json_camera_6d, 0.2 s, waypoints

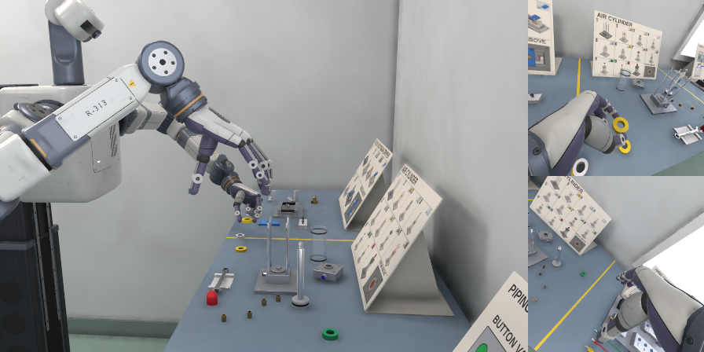R -58 18 803, 1 98 20, 100 -3 8, 96, tips 15 -12 123, 21 106 124, 4 106 125, -13 107 122, -28 104 102. L -50 131 1473, -6 78 -62, -100 -1 8, 17, tips 15 -24 124, 15 -68 126, 6 -45 64, -10 -42 58, -21 -41 52. Base. Camera 517, -1 -98 -20
{"right": {"position": [-0.058, 0.018, 0.803], "rotation": [-0.084, -0.202, 0.976, 0.996, -0.027, 0.080], "gripper": 0.096, "thumb": [0.015, -0.012, 0.123], "index": [0.021, 0.106, 0.124], "middle": [0.004, 0.106, 0.125], "ring": [-0.013, 0.107, 0.122], "little": [-0.028, 0.104, 0.102]}, "left": {"position": [-0.050, 0.131, 1.473], "rotation": [-0.062, -0.621, -0.782, -0.996, -0.005, 0.084], "gripper": 0.017, "thumb": [0.015, -0.024, 0.124], "index": [0.015, -0.068, 0.126], "middle": [0.006, -0.045, 0.064], "ring": [-0.010, -0.042, 0.058], "little": [-0.021, -0.041, 0.052]}, "base": [0.000, 0.000, 0.000]}

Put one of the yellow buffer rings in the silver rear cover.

{"right": {"position": [-0.058, 0.018, 0.803], "rotation": [-0.084, -0.203, 0.976, 0.996, -0.027, 0.080], "gripper": 0.096, "thumb": [0.015, -0.012, 0.123], "index": [0.021, 0.106, 0.124], "middle": [0.004, 0.106, 0.125], "ring": [-0.013, 0.107, 0.122], "little": [-0.028, 0.104, 0.102]}, "left": {"position": [-0.042, 0.124, 1.447], "rotation": [-0.058, -0.622, -0.781, -0.997, -0.004, 0.078], "gripper": 0.002, "thumb": [0.016, -0.031, 0.123], "index": [0.016, -0.061, 0.124], "middle": [0.006, -0.045, 0.064], "ring": [-0.010, -0.041, 0.058], "little": [-0.021, -0.041, 0.052]}, "base": [0.000, 0.000, 0.000]}
